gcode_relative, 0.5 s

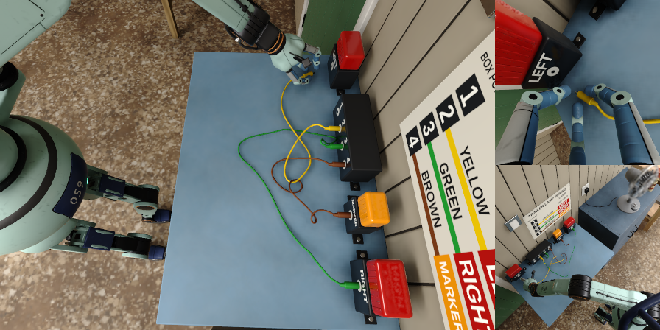R 653 366 27, 70 13 -70, -69 -13 -71, 25, tips 0 -21 147, 18 11 147, -18 10 147. Base. Camera 491 -191 628, -1 39 -92, 100 3 0

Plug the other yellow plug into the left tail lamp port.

G91 G1 X-31.1 Y-4.4 Z7.9 A2.6 B-13.6 C-0.1 S26.7
